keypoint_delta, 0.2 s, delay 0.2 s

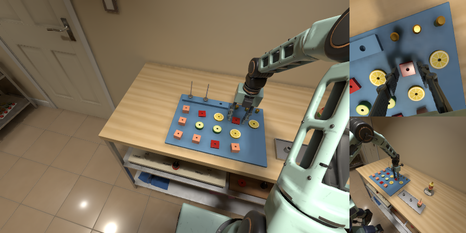R 294 623 491, -1 100 1, 95 1 -31, 50. Base. Camera 660, 0 78 63, 100 0 0

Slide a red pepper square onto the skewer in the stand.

R500500500516500495484500506 B500500500
